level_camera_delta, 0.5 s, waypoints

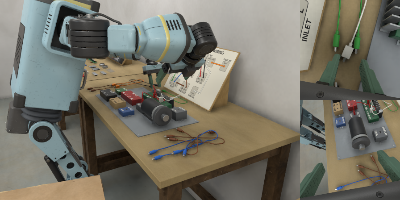R 78 263 915, -32 72 62, 89 1 46, 100. L 33 485 1519, 16 95 -28, -87 0 -50, 38. Base. Camera 518, 0 35 94, 100 0 0

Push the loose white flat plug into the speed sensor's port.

R500500500 L509508497499525500491
